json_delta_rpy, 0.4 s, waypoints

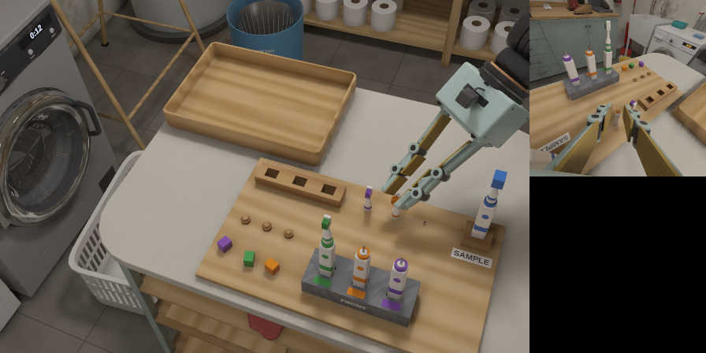R 721 58 972, 46 54 -71, 76 -64 0, 28. Camera 629 723 1839, 30 -55 -78, -91 -40 -8

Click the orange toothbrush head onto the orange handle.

{"arm": {"position": {"x": -0.2, "y": 0.0, "z": 0.2}, "grip": 0.00}}
